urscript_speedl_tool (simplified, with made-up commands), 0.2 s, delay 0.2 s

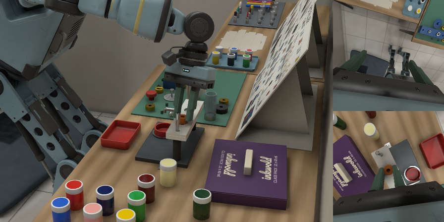R 43 595 1173, -15 95 -27, -87 0 50, 22. L 19 347 1951, 0 100 0, -26 0 -96, 110. Camera 703, 0 45 89, 100 -1 0

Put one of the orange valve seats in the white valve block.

right: speedl(in_tool([-0.003, 0.000, 0.011, 0.00, 0.00, 0.00]), a=5)
right: rq_move(224)
left: speedl(in_tool([0.000, 0.000, 0.000, 0.00, 0.00, 0.00]), a=5)
left: rq_move(0)
